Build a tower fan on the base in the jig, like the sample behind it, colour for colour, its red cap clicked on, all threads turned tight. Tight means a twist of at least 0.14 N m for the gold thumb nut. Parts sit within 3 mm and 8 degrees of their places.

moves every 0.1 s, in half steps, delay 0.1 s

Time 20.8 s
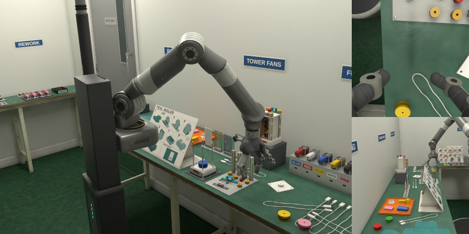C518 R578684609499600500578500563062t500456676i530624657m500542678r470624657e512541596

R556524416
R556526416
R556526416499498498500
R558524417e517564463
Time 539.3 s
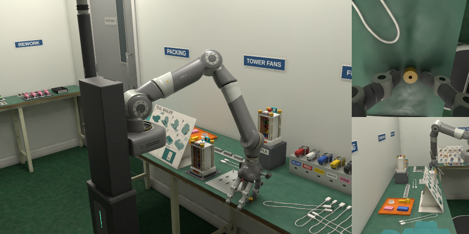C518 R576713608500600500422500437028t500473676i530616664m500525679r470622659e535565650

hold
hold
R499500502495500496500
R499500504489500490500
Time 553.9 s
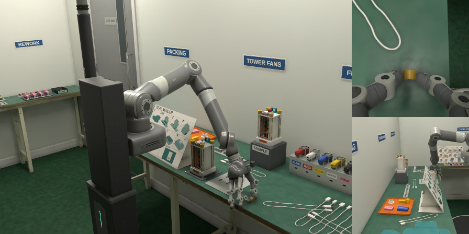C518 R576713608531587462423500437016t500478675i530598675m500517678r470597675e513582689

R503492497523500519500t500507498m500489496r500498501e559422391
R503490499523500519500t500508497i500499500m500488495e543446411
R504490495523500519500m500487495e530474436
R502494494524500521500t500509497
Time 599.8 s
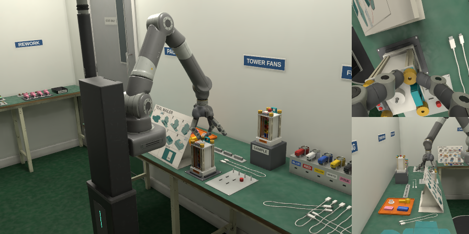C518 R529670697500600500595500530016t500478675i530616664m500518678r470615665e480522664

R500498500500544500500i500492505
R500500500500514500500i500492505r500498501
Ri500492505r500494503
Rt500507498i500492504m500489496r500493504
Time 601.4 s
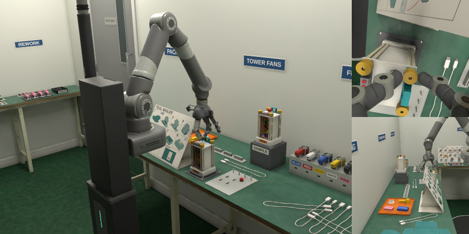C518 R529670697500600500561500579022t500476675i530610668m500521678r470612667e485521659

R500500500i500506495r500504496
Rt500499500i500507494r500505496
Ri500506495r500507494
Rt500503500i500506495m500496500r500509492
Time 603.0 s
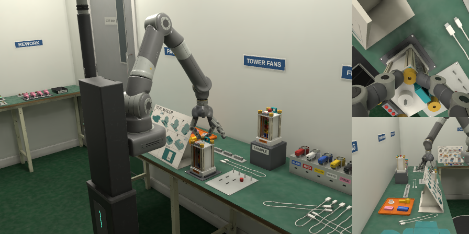C518 R529670697500600500600500499016t500478675i530610668m500518677r470610668e478522666

Ri500492504r500492505
Ri500493504r500493504
Rt500507498i500497502m500490497r500497502
Rt500502499i500501499m500497499r500502499
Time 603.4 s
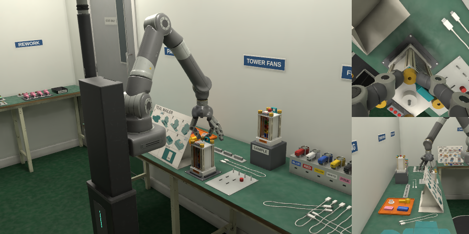C518 R529670697500600500599500486016t500478675i530600673m500518677r470599675e477522667

R500498500500494500500t500499500i500504498m500501500r500504498
R500500500500466500500t500498500m500502500
R500500500500434500500t500498500
R500500500500422500500r500501499
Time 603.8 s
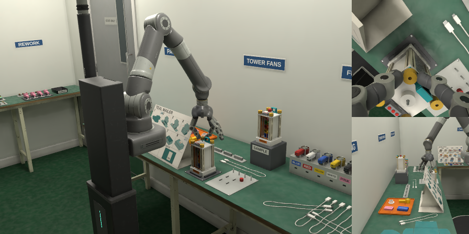C518 R529670697500600500600500498020t500477676i530602672m500520678r470602674e478522666

R500500500500420500500
R500500500500418500500
R500498500500418500500t500501500
R501498498500420500500
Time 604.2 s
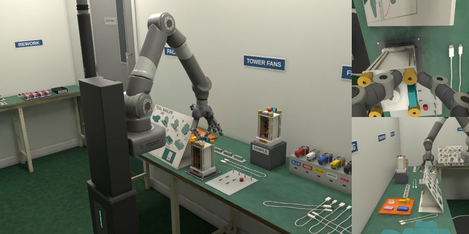C518 R529670697500600500582500557022t500476676i530603672m500520678r470602673e483521662

R501500498500426500500
R500500500500454500500
hold
R498500499
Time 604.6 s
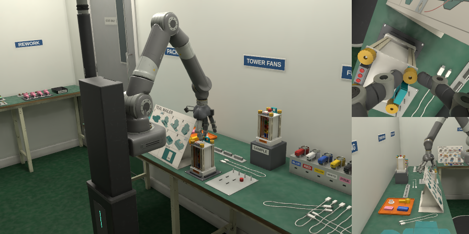C518 R529670697500600500544500590021t500476676i530603672m500520678r470602673e486521658

hold
Rt500504500i500522485r500522484
Rt500501500m500498500
R500500500499506502500t500504499i500513490m500492498r500514490
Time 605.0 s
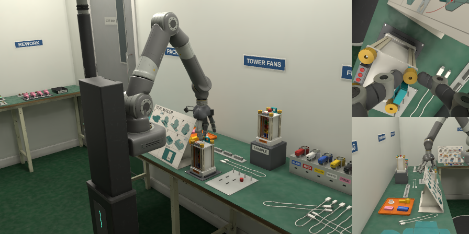C518 R529670697500600500544500590021t500477676i530608669m500521678r470607670e486521658

R500502500499534502500t500507497i500497502m500487495r500496503
R500502500500566500500t500508497i500492506m500486495
R498500499500578500500t500509497i500492506m500486495r500492506
R498500499500580500500i500492506r500492505
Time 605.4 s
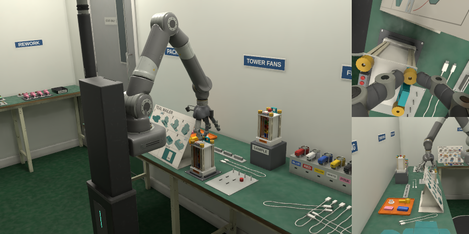C518 R529670697500600500566500575017t500478675i530618663m500518677r470617663e485521660

R500500500500582500500i500492505r500492505e475504523
R500500500500582500500i500492505r500492505
R500500500500580500500i500492505r500492505
R500500500500574500500i500492505r500492505
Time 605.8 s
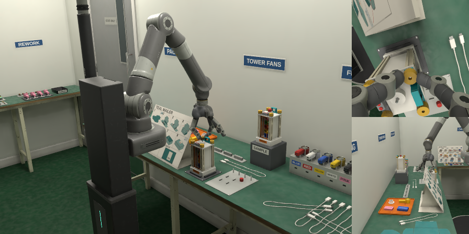C518 R529670697499600500598500522016t500479675i530608669m500518677r470608669e480522664

R500500500501546498500i500492504r500492504
Ri500493503r500492504
hold
Rt500507498i500496502m500488496
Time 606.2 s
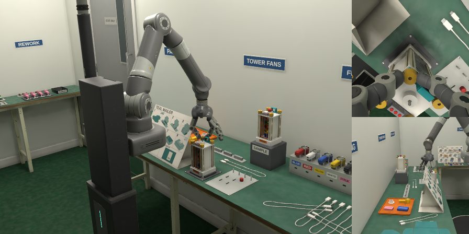C518 R529670697500600501599500486016t500479675i530598675m500518677r470598675e477522666

Rt500506498i500498501m500490497
Rt500502499i500501500m500497499r500501500
R500500500497494501500t500499500i500502499m500501500r500502499
R500500500497466501500t500498500m500502500r500501499
R500500500500434500500
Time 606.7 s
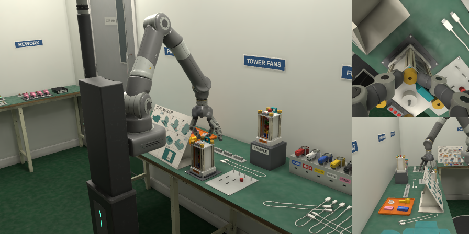C518 R529670697500600500599500488018t500478675i530596675m500519678r470596676e477522667

R500498500500420500500
R500498500500418500500
R500500500500420500500
R500500500500420500500
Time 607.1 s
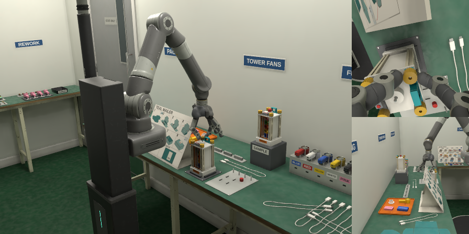C518 R528670697500600500590500543021t500476675i530597675m500521678r470596675e481521663

R500500500500420500500
R500500500500426500500i500502499m500501500r500502499
R501500498499454502500
hold
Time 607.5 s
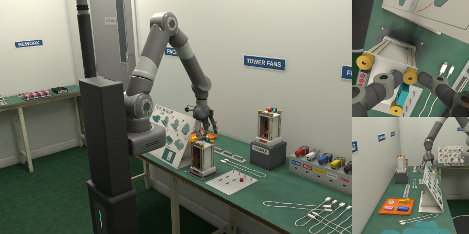C518 R528670697501600500555500584021t500476675i530597675m500521678r470596675e485521658

R500500500
hold
Rt500503500i500526483m500496500r500527483
Rt500504500
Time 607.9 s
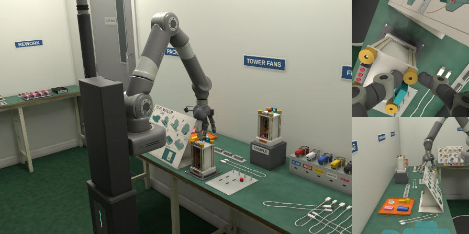C518 R528670697500600500543500590022t500476675i530599674m500522678r470598674e486521658

R500500500501506498500m500496500
R500500500501534498500t500501500i500506495m500497499r500506495
R500500500500566500500t500504498i500499501m500491496r500497503
R500502500500580500500t500508497i500493506m500486494r500493506
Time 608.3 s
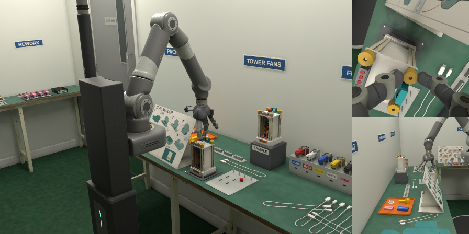C518 R529670697501600500554500584019t500478676i530624658m500520678r470624658e485521659

R500500500500580500500i500491508r500493506
R500498500500580500500t500509497i500490507m500487496r500492506
R500500500500582500500i500491506r500492506e474504525
R500500500500582500500i500495504r500492506
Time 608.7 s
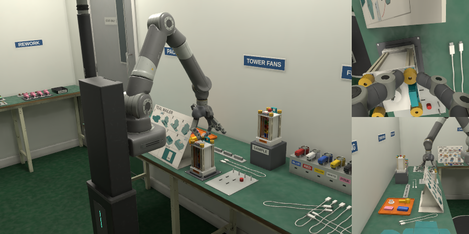C518 R529670697500600500593500538016t500479675i530614666m500518677r470616664e481521663

R500500500500574500500m500487495r500492505
R500500500500544500500
R500500500501514498500
Ri500499500r500496502
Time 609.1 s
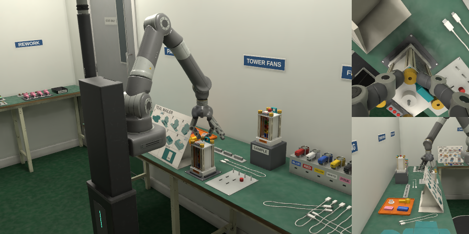C518 R529670697500600500599500489016t500479675i530608670m500518678r470607671e477523667

R500498500500500500500r500494503
Ri500497501r500494503
R500500500i500494503r500495502
Rt500507498i500496503m500490497
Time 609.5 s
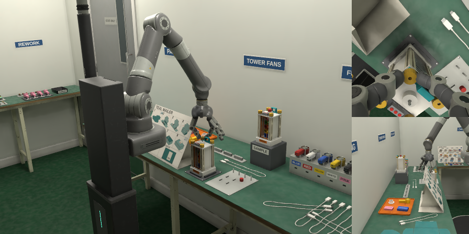C518 R529670697500600500599500486016t500479675i530606671m500518678r470601674e477522667

Rt500502499i500501500m500497499r500501500
R500500500500494500500t500499500i500504498m500501500r500503499
R500500500500464500500t500498500i500503498m500502500r500503499
R500500500500434500500t500498500
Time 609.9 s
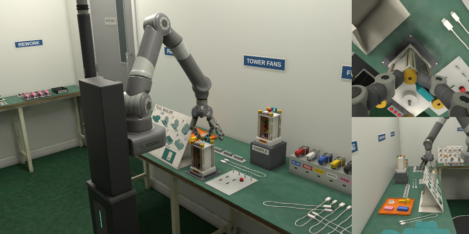C518 R529670697500600500599500487018t500478675i530604672m500519678r470599674e477522667

R500500500500422500500
R500500500500418500500
R500498500500418500500
R501498498499420502500
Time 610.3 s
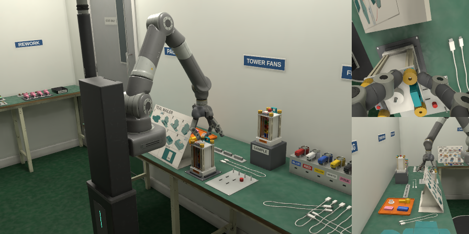C518 R528670697501600500590500543021t500476676i530607671m500521678r470602674e481521663

R501500498499420502500
R500500500500424500500
R500500500500454500500
R500500500500486500500
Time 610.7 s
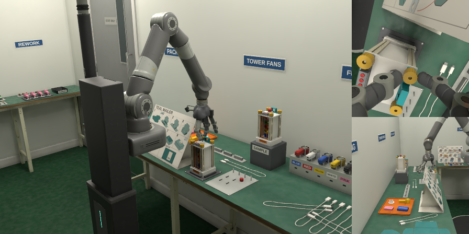C518 R529670697500600500549500587022t500476676i530607671m500521678r470602674e486521658

hold
hold
Rt500504500i500518486m500496500r500523483
R500500500500506500500
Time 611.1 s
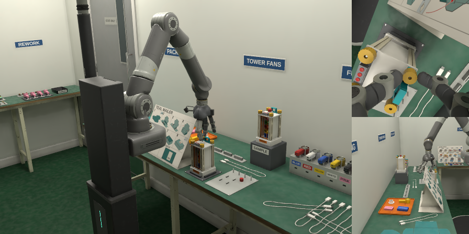C518 R529670697500600500543500590022t500476676i530607671m500521678r470602674e486521658

R500500500500536500500t500504500m500500501
R500500500500566500500t500502499i500504496m500495498r500506495
R498500499500578500500t500505498i500495504m500489496r500496503
R500500500500582500500t500508497i500492506m500485494r500493506
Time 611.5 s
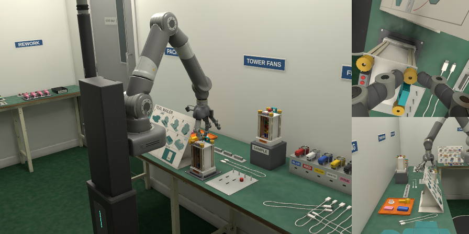C518 R529670697500600500559500580019t500478676i530623658m500520679r470623658e484521660

R500500500500582500500t500508497i500492506r500492506
R498500499500582500500t500509497i500492506m500485495r500492506
R498500499500580500500i500492505m500486495r500492505e473504524
R500500500500574500500i500492505r500492505
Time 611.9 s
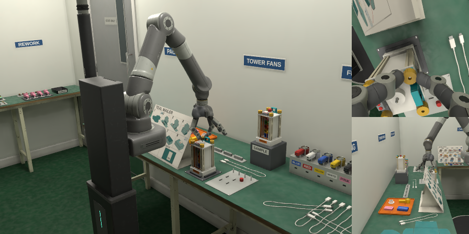C518 R529670697500600500595500530016t500478675i530616664m500518678r470616663e480522664

R500500500500546500500i500492505r500492505
Ri500493504r500493504
Ri500493504r500493504
Ri500493504r500493504
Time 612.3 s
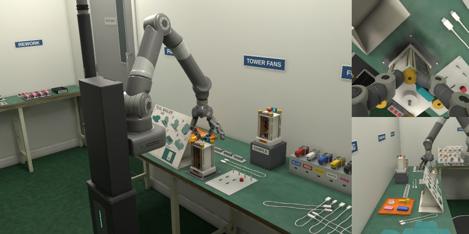C518 R529670697500600500599500486016t500479675i530605671m500518678r470606670e477522667

R500498500500500500500t500507498i500496502m500489496r500496502
Rt500502499i500501499m500496499r500501499
R500500500500494500500t500499500i500504498m500501500r500504498
R500500500500464500500t500498500i500504498m500502500r500504498
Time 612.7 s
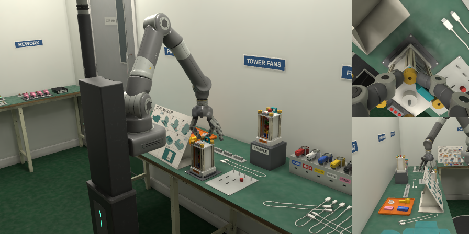C518 R529670697500600500599500486017t500478676i530599673m500518678r470600673e477522667

R500498500500434500500t500497500m500502500
R500500500500422500500t500498500
R500500500500420500500
R500500500500420500500t500501500
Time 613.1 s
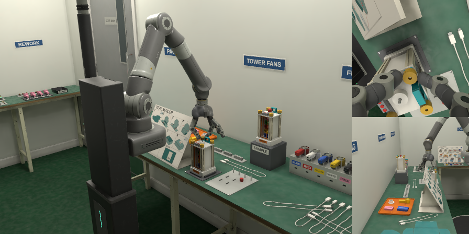C518 R529670697500600500596500528022t500476676i530603672m500521678r470604671e480522664

R500498500500418500500i500506496m500502500r500506496
R501500498500418500500t500501500i500511493r500511493
R501500498500426500500t500499500i500513492r500513492
R500500500500456500500t500499500i500511493r500511493
